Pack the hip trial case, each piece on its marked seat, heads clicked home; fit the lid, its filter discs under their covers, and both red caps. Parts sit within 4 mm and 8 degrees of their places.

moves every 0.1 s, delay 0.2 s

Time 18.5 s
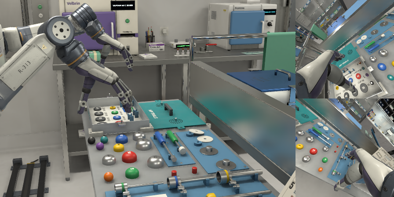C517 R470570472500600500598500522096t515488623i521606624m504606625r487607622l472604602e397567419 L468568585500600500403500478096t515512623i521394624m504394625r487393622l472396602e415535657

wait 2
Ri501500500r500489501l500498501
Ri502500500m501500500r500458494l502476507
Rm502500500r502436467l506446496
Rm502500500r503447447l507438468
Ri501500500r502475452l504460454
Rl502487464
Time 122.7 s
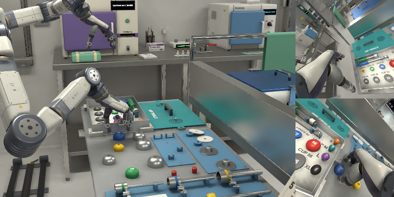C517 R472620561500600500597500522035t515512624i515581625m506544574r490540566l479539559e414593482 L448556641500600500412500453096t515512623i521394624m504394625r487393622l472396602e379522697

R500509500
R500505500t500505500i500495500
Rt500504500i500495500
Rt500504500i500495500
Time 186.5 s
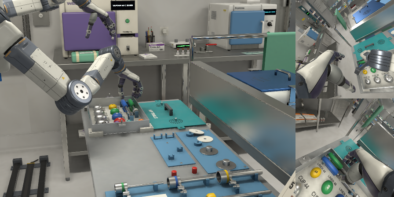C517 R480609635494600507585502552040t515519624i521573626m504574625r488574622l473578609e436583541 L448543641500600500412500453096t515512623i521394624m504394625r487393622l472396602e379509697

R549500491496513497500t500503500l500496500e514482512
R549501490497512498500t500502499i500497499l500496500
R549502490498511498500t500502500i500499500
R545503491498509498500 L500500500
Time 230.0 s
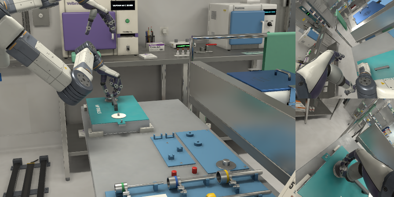C517 R458608641503600494592500539013t515532624i524559625m506561625r490542556l478542551e435578552 L448539641500600500412500453096t515512623i521394624m504394625r487393622l472396602e379506697

R500512500
R500515499
R500516499
R500514499t502516495
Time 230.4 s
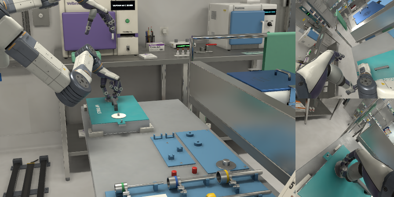C517 R458611641503600495592499539013t515531624i523558625m506561625r490542556l478542551e434579551 L448539641500600500412500453096t515512623i521394624m504394625r487393622l472396602e379506697

R500508499
R500502499
R500498499e503497500
R500495499e504496500
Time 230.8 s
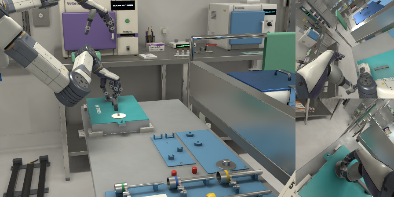C517 R458611641503600496592499539013t515531624i523558625m506561625r490542556l478542551e434579551 L448539641500600500412500453096t515512623i521394624m504394625r487393622l472396602e379506697

hold
R500496500
hold
hold
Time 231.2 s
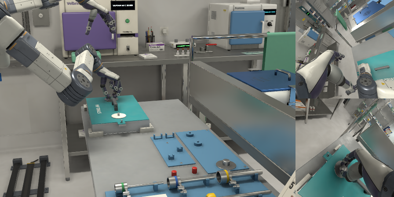C517 R458610641502600494592500539014t515531624i523559625m506561625r490542556l478542551e435578551 L449539641500600500412500453096t515512623i521394624m504394625r487393622l472396602e379506697

R500500500
R500501500t501512497i499494498m500494498
R500502500t500504499i500498499m500498499
Rt500499500i500501500m500501500
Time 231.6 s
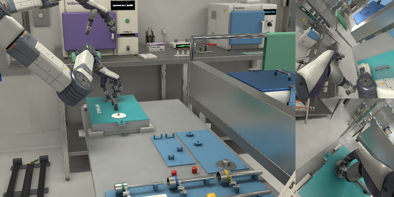C517 R458610641502600494592500539014t515531624i523559625m506561625r490542556l478542551e435578551 L449539641500600500412500453096t515512623i521394624m504394625r487393622l472396602e379506697

Rt500497500i500504500m500503500
Rt500495500i500505500m500505500
Rt500494500i500509500m500507500r500499502l500498504
Rt500497500i500507500m500505500r500498506l500499503
R500500499i500504500m500502500r500500505l501498506
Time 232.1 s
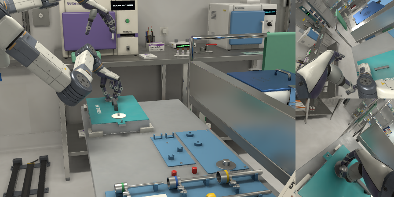C517 R458611641503600494592500539020t515528624i524562625m506564625r490542556l478542551e435578551 L448539641500600500412500453096t515512623i521394624m504394625r487393622l472396602e379506697

R503491496r500499503
R507480491500501500500r500500502l500500503
R516475479500502500500r500500502l500500502
R526479466500502500500r500500502l500500502
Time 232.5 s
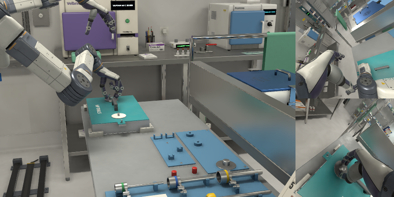C517 R458610641502600494592500539029t515525624i524569625m506569625r490541561l478540555e436578551 L448539641500600500412500453096t515512623i521394624m504394625r487393622l472396602e379506697

R533485457500503500500r500500502l501499502e515492462
R535491455500504500500r500500502e512492460
R535495455501504500500r500500502e508493459
R535497455501504501500e505493460
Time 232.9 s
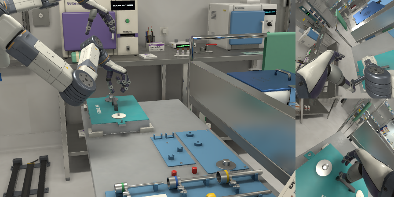C517 R468600628503600495593499536029t515525624i524569625m506568625r490541564l478539559e441575541 L448539641500600500412500453096t515512623i521394624m504394625r487393622l472396602e379506697

R535498455500504501500r500499501e504492461
R535499455500505500500e502491463
R535501455501505500500e500491465
R535501455501506500500e499490466
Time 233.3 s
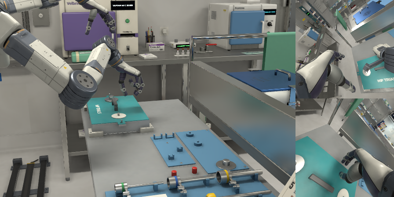C517 R483599609501600495595500530029t515525624i524569625m506568625r490541566l479539559e444572524 L448539641500600500412500453096t515512623i521394624m504394625r487393622l472396602e379506697

R535500455501506500500
R535499455501506500500
R535500455500505500500
R536500455500506500500
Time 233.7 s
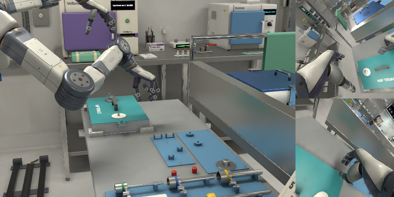C517 R498599590501600497598500522029t515525624i524569625m506568625r490540566l479539559e444568509 L448539641500600500412500453096t515512623i521394624m504394625r487393622l472396602e379506697

R535500455501506500500
R535500455501506500500
R535500455501505499500e500487483
R534500456501505499500e501487486
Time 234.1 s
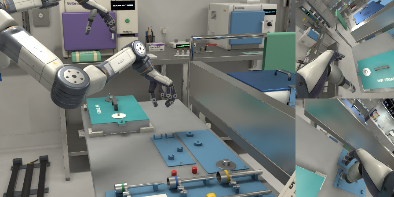C517 R513599571500600498599500514029t515525624i524569625m506568625r490540566l479539559e443563500 L448539641500600500412500453096t515512623i521394624m504394625r487393622l472396602e379506697

R535500454500505500500
R535499455500505500500
R536499455501505500500
R535500455501505500500
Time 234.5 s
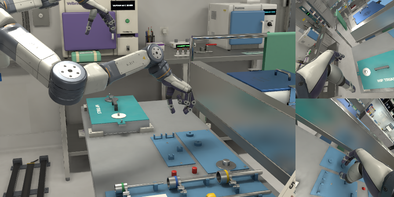C517 R526599554500600499600500507029t515525624i524569625m506568625r490540566l479539559e443558494 L448539641500600500412500453096t515512623i521394624m504394625r487393622l472396602e379506697

R535500455500504499500
R535500455500504499500
R531500460500503499500
R526500467500502499500
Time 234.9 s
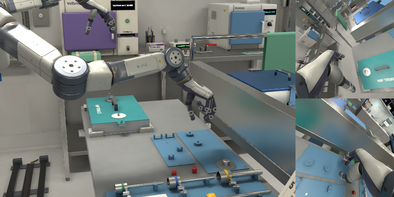C517 R544599533499600500600501500029t515525624i524569625m506568625r490540566l479539559e446555494 L448539641500600500412500453096t515512623i521394624m504394625r487393622l472396602e379506697

R517500479
R509500489500501500500
hold
R501500499
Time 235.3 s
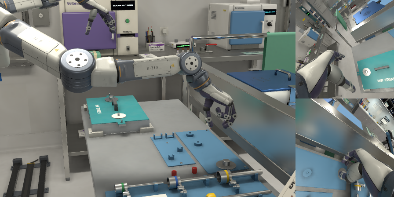C517 R555599519500600500600500497029t515525624i524569625m506568625r490540566l479539559e450551499 L449539641500600500412500453096t515512623i521394624m504394625r487393622l472396602e379506697

hold
hold
hold
B498493500
B495480500
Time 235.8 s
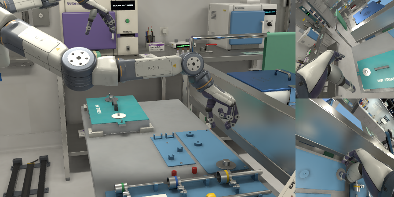C517 R556599518500600500600500496029t515525624i524569625m506568625r490540566l479539559e451550500 L448539641500600500412500453096t515512623i521394624m504394625r487393622l472396602e379506697

B492469500
B491467500
B494477500
hold
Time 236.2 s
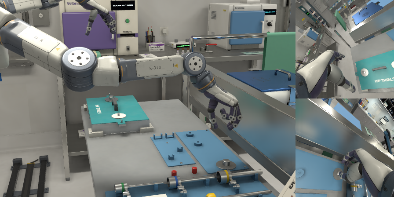C517 R557598512500600500600500496029t515525624i524569625m506568625r490540566l479539559e452550493 L450540635500600499412500453096t515512623i521394624m504394625r487393622l472396602e381506690

hold
hold
hold
hold
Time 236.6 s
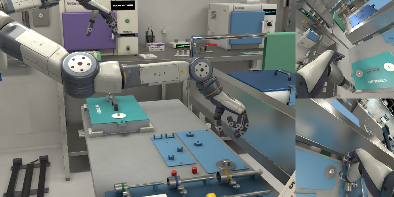C517 R559600502500600501600501496029t515525624i524569625m506568625r490540566l479539559e454550487 L452539625500600501412500453096t515512623i521394624m504394625r487393622l472396602e382505684

hold
hold
hold
hold
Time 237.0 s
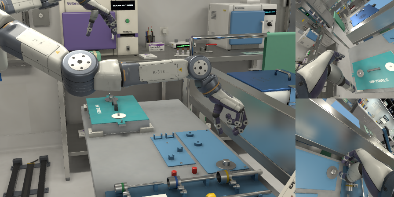C517 R559599504500600500600500496029t515525624i524569625m506568625r490540566l479539559e454550487 L452539627500600500412500453096t515512623i521394624m504394625r487393622l472396602e382506684

hold
R500509497
R500518496
R500527498
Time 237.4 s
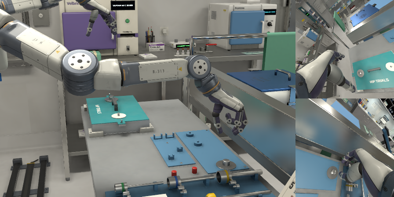C517 R559599505500600500600500496029t515525624i524569625m506568625r490540566l479539559e454550487 L451539629500600500412500453096t515512623i521394624m504394625r487393622l472396602e382506684

R500532500
R500531501
R500525500
R500515500
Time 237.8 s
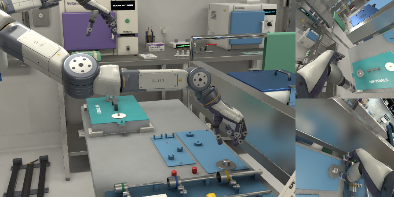C517 R559609504500600500600500496029t515525624i524569625m506568625r490540566l479539559e453553490 L452539628500600500412500453096t515512623i521394624m504394625r487393622l472396602e382506684

R500508500
hold
hold
hold
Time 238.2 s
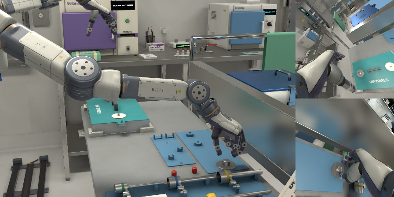C517 R559616504500600500600500496029t515525624i524569625m506568625r490540566l479539559e454555493 L452539628500600500412500453096t515512623i521394624m504394625r487393622l472396602e382506684

R500507500
R500513500
R500515501
R501512500t500504500i500495500m500495500
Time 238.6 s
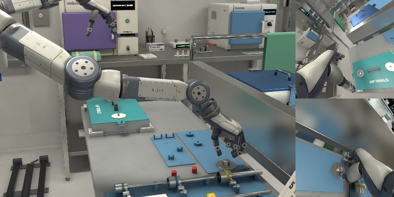C517 R559617504500600500600500496029t515525624i524569625m506568625r490540566l479539559e454555493 L451539628500600500412500453096t515512623i521394624m504394625r487393622l472396602e382506684

R500508500
R500505500i500495500m500495500
Rt500503500i500495500m500495500
Rt500503500i500495500m500495500
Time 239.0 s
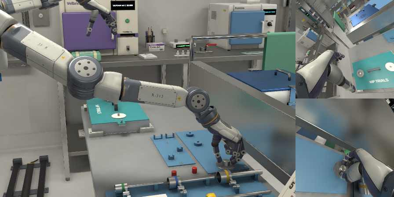C517 R559622505500600500600500496023t515528624i524565625m506565625r490540566l479539559e455556497 L452539628500600500412500453096t515512623i521394624m504394625r487393622l472396602e382506684

Rt500503500i500495500m500497500
Rt500499500i500494500m500500499
Rt500503500i500498500m500497499
Rt501510497i499496498m500494497r500500498l500500499
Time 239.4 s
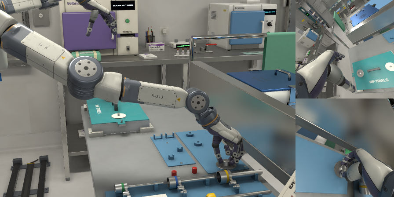C517 R559623505500600500600500496017t515529624i524560626m506561626r490540566l479539559e455556497 L451539628500600500412500453096t515512623i521394624m504394625r487393622l472396602e382506684

Rt501514496m500493497r500500497l501500497
Ri499496498m500494498
Rt501513497i499494498m499493498r500500497l501501497
Rr500500497l501500497
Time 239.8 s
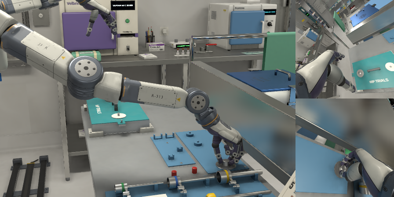C517 R559623504500600500600500496015t515530624i524559625m507560625r490540564l479539558e455556497 L451539628500600500412500453096t515512623i521394624m504394625r487393622l472396602e382506684

R500500500m499492497
Rr500500497l500500498
hold
Rr500501497l500501498
